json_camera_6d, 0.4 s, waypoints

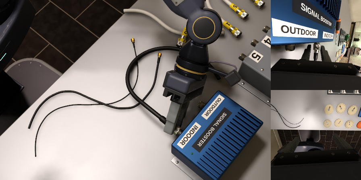R -345 96 512, 9 38 92, -58 77 -26, 110. L 83 78 760, -24 92 31, -49 16 -86, 30. Camera 780, -9 -38 -92
{"right": {"position": [-0.345, 0.096, 0.512], "rotation": [0.808, 0.514, -0.288, -0.582, 0.770, -0.261], "gripper": 0.110}, "left": {"position": [0.083, 0.078, 0.760], "rotation": [0.836, 0.363, -0.412, -0.492, 0.162, -0.856], "gripper": 0.030}}

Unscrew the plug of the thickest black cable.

{"right": {"position": [-0.345, 0.096, 0.512], "rotation": [0.808, 0.513, -0.289, -0.582, 0.770, -0.260], "gripper": 0.110}, "left": {"position": [0.081, 0.081, 0.760], "rotation": [0.769, 0.407, -0.493, -0.639, 0.493, -0.591], "gripper": 0.030}}
